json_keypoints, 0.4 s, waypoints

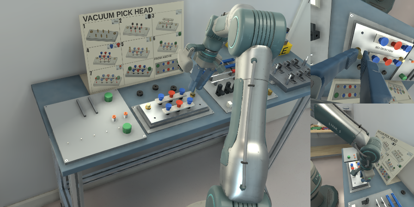R 544 -269 58, 0 21 -98, 5 98 21, 12. Camera -151 403 824, 60 -44 -67, -51 -86 11
{"arm": {"points": [543.7, -294.3, 175.6, 543.4, -284.6, 54.9, 545.0, -253.1, 61.8]}}

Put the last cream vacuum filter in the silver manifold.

{"arm": {"points": [544.0, -295.6, 169.0, 543.7, -284.2, 48.7, 545.4, -255.6, 54.9]}}
